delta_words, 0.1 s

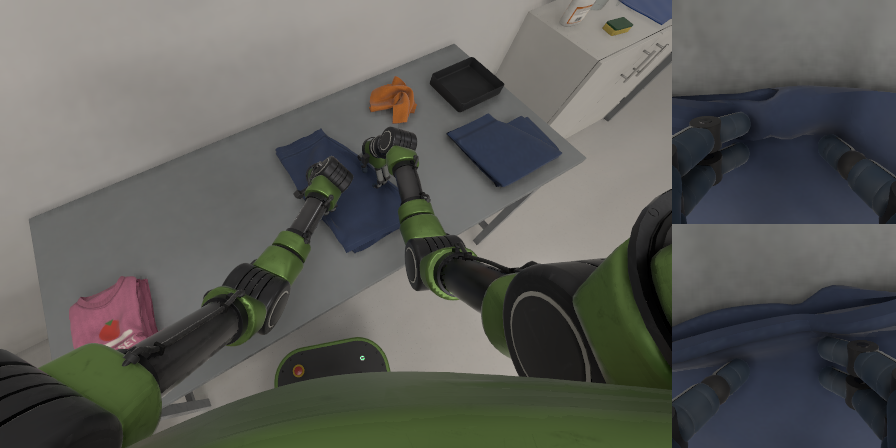R 115 854 595, 0 100 0, 60 0 -80, 47, tips 0 -33 146, 12 31 147, -12 31 147. L -45 853 498, 0 100 0, -53 0 85, 46, tips 0 32 146, 12 -31 147, -12 -31 147. Base. Camera 883, 0 90 44, 100 0 0

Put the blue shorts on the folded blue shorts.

R down 1 open 1t500500500i500500500m500499500 L down 1 open 1t500500500i500500500m500500500 B500500500
